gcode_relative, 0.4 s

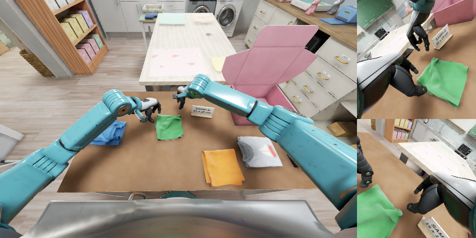R 580 -6 887, -5 20 -98, 98 19 -2, 20, tips 15 22 124, 15 72 125, 6 43 74. L 490 110 897, 0 -15 -99, -91 42 -6, 28, tips 15 -17 124, 15 -77 125, 7 -44 75. Base. Head 0 54. Camera 137 0 1365, 58 0 -81, 0 -100 0

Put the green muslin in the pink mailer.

T1 G91 G1 X-5.8 Y0.0 Z-2.0 A0.0 B-0.5 C0.0 S26.3
T1 M100 (thumb) 0.0 -4.1 0.0
T1 M100 (index) 0.3 3.7 0.0
T2 G91 G1 X4.3 Y-1.2 Z-3.9 A-0.5 B0.0 C2.0 S20.9
T2 M100 (thumb) 1.0 -7.3 -1.1
T2 M100 (index) 1.1 6.2 -0.8
T2 M100 (middle) 0.0 0.0 -2.1
